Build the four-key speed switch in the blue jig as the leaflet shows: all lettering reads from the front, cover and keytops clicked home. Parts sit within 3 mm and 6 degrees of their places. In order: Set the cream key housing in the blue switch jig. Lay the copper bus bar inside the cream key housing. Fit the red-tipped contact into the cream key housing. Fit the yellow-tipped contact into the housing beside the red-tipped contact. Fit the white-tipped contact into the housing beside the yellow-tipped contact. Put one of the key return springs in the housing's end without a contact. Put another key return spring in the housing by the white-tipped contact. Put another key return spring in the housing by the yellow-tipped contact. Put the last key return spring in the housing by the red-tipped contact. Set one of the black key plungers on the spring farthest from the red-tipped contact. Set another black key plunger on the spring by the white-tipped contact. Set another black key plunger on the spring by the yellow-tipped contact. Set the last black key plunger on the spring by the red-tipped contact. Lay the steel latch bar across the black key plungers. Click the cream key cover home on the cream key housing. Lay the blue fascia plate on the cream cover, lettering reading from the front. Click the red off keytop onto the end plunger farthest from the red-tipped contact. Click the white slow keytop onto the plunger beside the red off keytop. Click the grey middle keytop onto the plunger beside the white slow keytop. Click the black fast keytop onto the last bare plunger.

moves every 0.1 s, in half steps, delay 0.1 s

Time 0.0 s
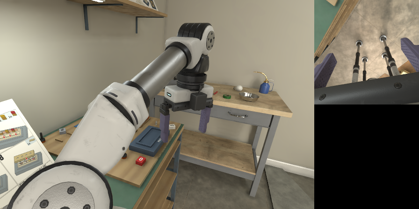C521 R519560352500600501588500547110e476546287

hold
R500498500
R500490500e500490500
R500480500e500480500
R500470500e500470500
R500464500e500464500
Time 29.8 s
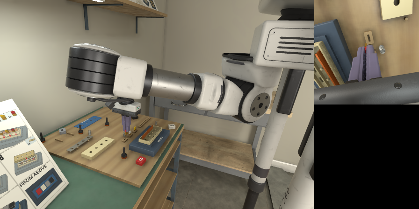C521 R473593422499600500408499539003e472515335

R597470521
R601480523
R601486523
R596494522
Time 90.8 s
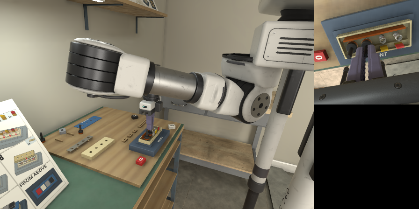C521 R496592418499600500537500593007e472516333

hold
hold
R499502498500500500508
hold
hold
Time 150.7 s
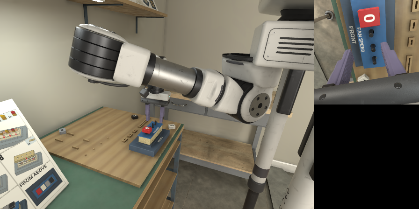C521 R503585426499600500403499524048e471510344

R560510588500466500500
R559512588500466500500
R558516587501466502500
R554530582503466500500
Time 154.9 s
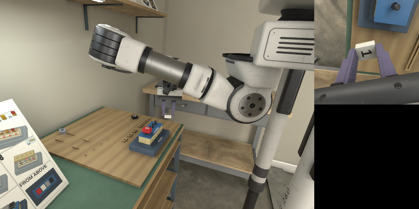C521 R513585441499600501400499509031e470508363

R434464407500538500500e505506364
R433470405500536500500
R436478413498530501500
R443488425498522501500
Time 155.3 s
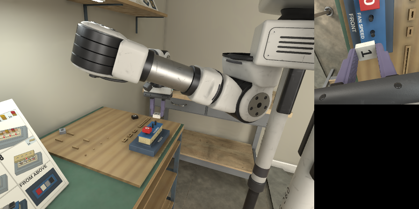C521 R501579424499600501405499530031e472509342

R462504451
R480516475
R494516492
R499512498
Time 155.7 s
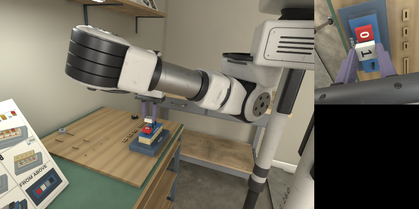C521 R494580415499600500407499537031e476512327

hold
hold
hold
R505514512500502500500
R508528522
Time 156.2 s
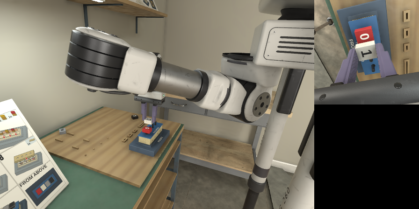C521 R494581415499600500407499537031e475512328

R508530519
R504520507
R500514500
R500512500
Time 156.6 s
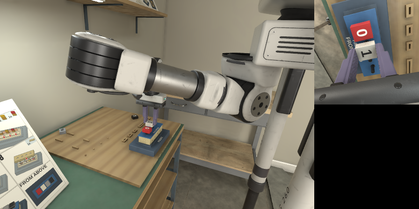C521 R496586418499600500407499538031e473514332

R500514500
R500514500
R500510500
hold
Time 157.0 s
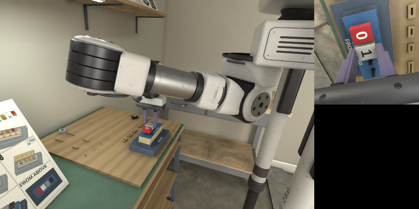C521 R496589418499600500407499538031e473515332

hold
R500510500
R500518500
R500526500
R500530500
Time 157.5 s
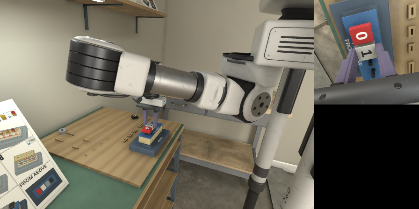C521 R496589418498600501407498538031e473515333

R500530500
hold
R499516498
R499502498
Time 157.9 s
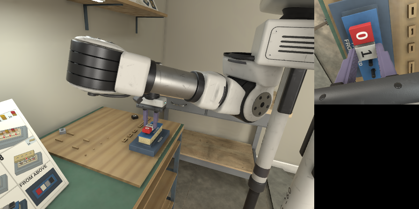C521 R496589418498600501407498538031e472515333

R499500498
hold
hold
hold
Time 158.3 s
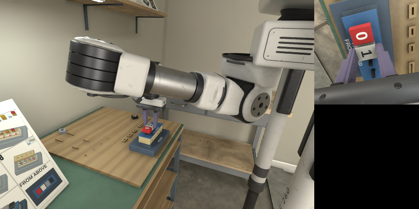C521 R496589418499600501407499538031e473515332

R500502500500500500510
R500502500500500500509
hold
hold
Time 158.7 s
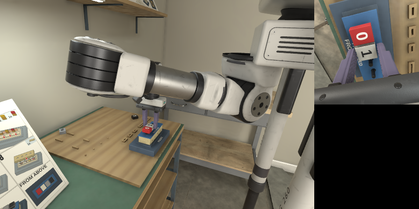C521 R496589418499600501407499538041e473515332

hold
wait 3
R497484500
R487470500499496498500
R456470503499486498500
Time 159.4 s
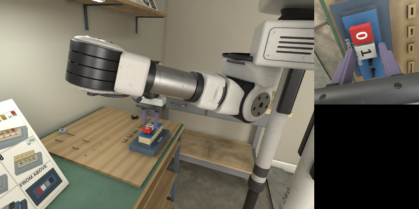C521 R495587418499600500407499537040e473514332

R420486506500470500526
R395498511500446500500
R386506513500426500500
R382510514498412501500
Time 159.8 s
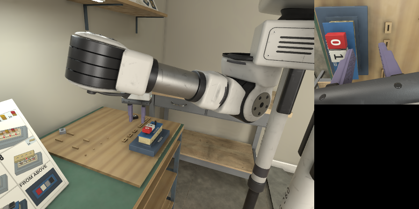C521 R476585419500600500400500504054e474513330

R382510514498406501500
R382510514498404501500
R382510514500404503500
R382508517500404503500
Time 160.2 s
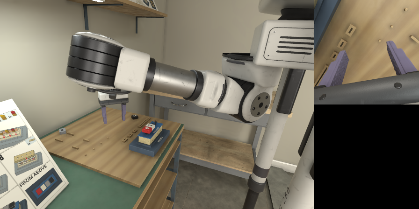C521 R452587421500600499419500442066e472514336

R382508517500404503500
R383510515500404503500
R383510515500404503500
R383508518500404503500
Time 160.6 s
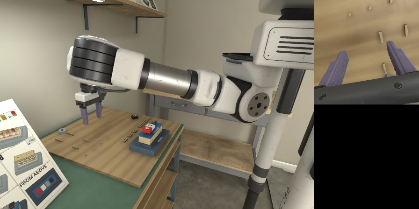C521 R429588424501600499472500404066e469516345

R383510518500404503500
R384514520500410503500
R390524520500418503500
R413542520500440503500
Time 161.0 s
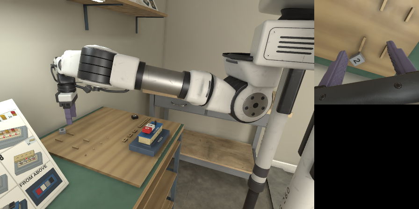C521 R406591427501600500534499406066e467523362

R439556517500464503500
R468552511500484503500
R487538506
R497522503
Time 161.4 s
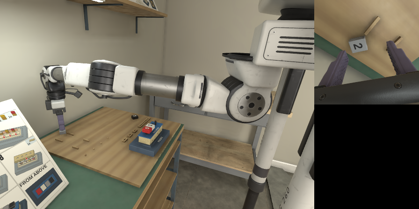C521 R397601429500600500550500413066e467531373

R501512502501500502500
R501504502
hold
hold
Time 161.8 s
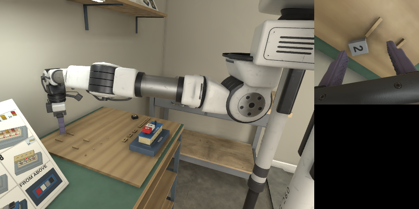C521 R398602429500600500550500413066e467532372

R500506500
R500512500500502500500
R500520500
R500522500
R500520500
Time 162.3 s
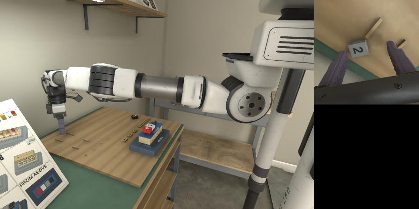C521 R397605429500600500549500413066e467533373

R500512500
R500506500
hold
R500500500500500500460
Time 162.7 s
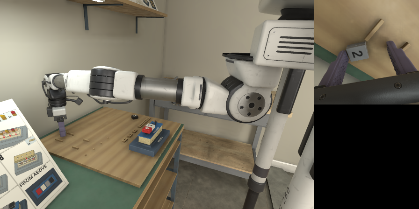C521 R397607429500600500549500413066e467534373

R500500500500500500460
R501500502500500500460
R501502502500500500460
R500500500500500500460
